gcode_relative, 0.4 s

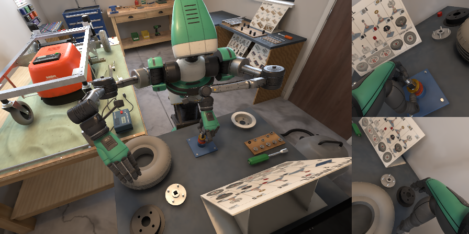R 629 -360 198, 0 0 -100, 79 61 0, 96, tips 15 -12 123, 21 106 124, 4 106 125, -13 107 122, -28 104 102. L 472 -36 61, 3 -18 -98, -99 -16 0, 27, tips 16 -18 107, 16 -76 107, 6 -44 74, -10 -40 66, -22 -39 59. Base. Camera 959 -212 690, -72 8 -69, 17 98 -7

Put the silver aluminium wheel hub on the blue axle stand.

T2 G91 G1 X-0.5 Y-0.2 Z15.8 A0.0 B0.0 C0.0 S26.9
